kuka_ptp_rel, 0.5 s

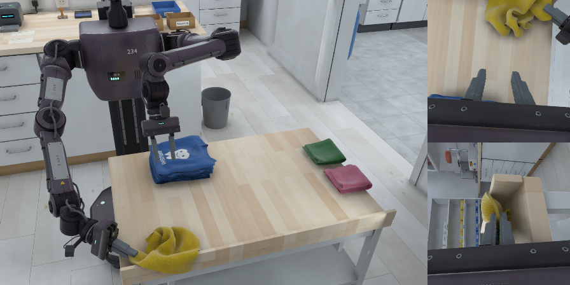R joints 67 13 -108 23 25 33 -4, 799 -75 829, 64 74 -19, 0 -25 -97, 3. L joints 110 24 -97 96 -80 -9 -18, 577 66 981, 47 1 -88, 0 -100 0, 40. Torso joints 642. Base. Camera 1563 -74 1713, -79 24 -56, 28 96 2

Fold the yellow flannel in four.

R: PTP_REL {A1 0.30, A2 0.67, A3 -0.48, A4 1.35, A5 0.16, A6 -0.74, A7 0.12}
R: GRIP(0.0)
